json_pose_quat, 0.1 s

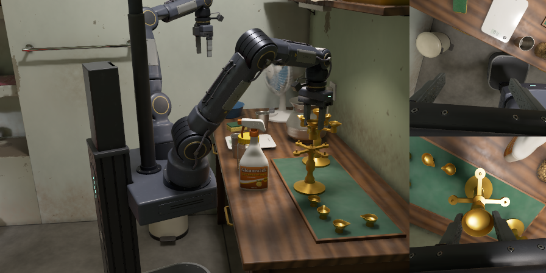R 502 -223 257, 0 -1 -100, -22 98 -1, 49. L 371 416 430, 0 0 -100, 0 -100 0, 110. Base. Camera -373 -1369 727, 36 87 -34, 92 -39 -3
{"right": {"position": [0.502, -0.223, 0.257], "rotation": [0.002, 0.111, -0.994, 0.004], "gripper": 0.049}, "left": {"position": [0.371, 0.416, 0.430], "rotation": [0.001, 1.000, 0.000, -0.001], "gripper": 0.110}, "base": [0.000, 0.000, 0.000]}

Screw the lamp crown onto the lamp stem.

{"right": {"position": [0.499, -0.221, 0.246], "rotation": [0.003, 0.141, -0.990, -0.001], "gripper": 0.039}, "left": {"position": [0.372, 0.416, 0.430], "rotation": [0.000, 1.000, 0.000, -0.001]}}
